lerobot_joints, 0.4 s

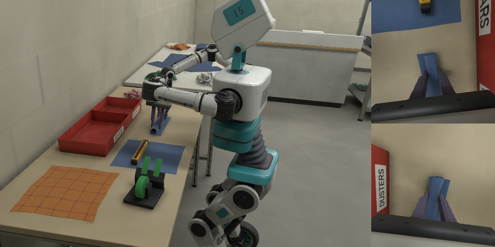R joints 107 28 -120 90 102 -65 -49, 524 -148 29, 10 2 -100, -96 -26 -10, 31. L joints 94 7 -100 81 90 -81 -1, 488 -12 29, 9 2 -100, 96 25 10, 32. Torso joints 293. Base. Camera -272 1360 770, 36 -84 -42, -91 -41 5
{"right_j1.pos": 107.0, "right_j2.pos": 28.2, "right_j3.pos": -120.2, "right_j4.pos": 90.0, "right_j5.pos": 101.9, "right_j6.pos": -64.7, "right_j7.pos": -48.7, "right_grip.pos": 24, "left_j1.pos": 93.6, "left_j2.pos": 6.9, "left_j3.pos": -100.4, "left_j4.pos": 80.9, "left_j5.pos": 89.6, "left_j6.pos": -80.6, "left_j7.pos": -1.2, "left_grip.pos": 25, "t1.pos": 292.7, "forward.pos": 0.0, "left.pos": 0.0, "turn_left.pos": 0.0}

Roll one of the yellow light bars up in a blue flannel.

{"right_j1.pos": 111.1, "right_j2.pos": 34.3, "right_j3.pos": -125.3, "right_j4.pos": 104.9, "right_j5.pos": 83.9, "right_j6.pos": -51.6, "right_j7.pos": -32.9, "right_grip.pos": 22, "left_j1.pos": 97.7, "left_j2.pos": 5.3, "left_j3.pos": -106.3, "left_j4.pos": 91.7, "left_j5.pos": 77.5, "left_j6.pos": -78.6, "left_j7.pos": 14.1, "left_grip.pos": 23, "t1.pos": 292.6, "forward.pos": 0.0, "left.pos": -0.1, "turn_left.pos": 0.0}
